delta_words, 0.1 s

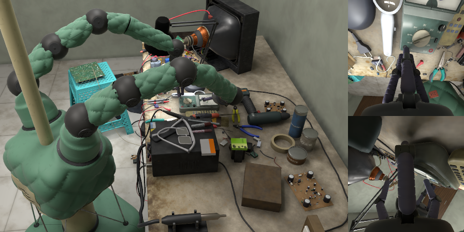R 171 970 1353, -25 55 80, -23 77 -60, 102. L 12 962 1362, 7 100 3, 61 -2 -79, 11. Camera 1022, -1 63 78, 100 2 0

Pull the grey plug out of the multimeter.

R down 9 tipright 2 L left 34 near 20 tipaway 0 close 11
